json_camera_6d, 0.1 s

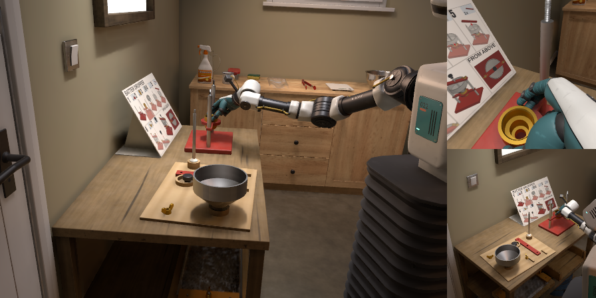R -51 -144 1673, -68 72 14, -19 -36 91, 62, tips 16 9 124, 23 86 126, 6 85 124, -10 43 56, -22 41 51. Base. Camera 595, 5 -93 -36
{"arm": {"position": [-0.051, -0.144, 1.673], "rotation": [-0.712, -0.591, -0.379, -0.190, -0.358, 0.914], "gripper": 0.062, "thumb": [0.016, 0.009, 0.124], "index": [0.023, 0.086, 0.126], "middle": [0.006, 0.085, 0.124], "ring": [-0.010, 0.043, 0.056], "little": [-0.022, 0.041, 0.051]}, "base": [0.000, 0.000, 0.000]}

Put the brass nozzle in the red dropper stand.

{"arm": {"position": [-0.051, -0.143, 1.673], "rotation": [-0.713, -0.591, -0.377, -0.190, -0.355, 0.915], "gripper": 0.074, "thumb": [0.015, 0.004, 0.124], "index": [0.023, 0.089, 0.126], "middle": [0.006, 0.095, 0.125], "ring": [-0.010, 0.041, 0.062], "little": [-0.022, 0.039, 0.056]}, "base": [0.000, 0.000, 0.000]}
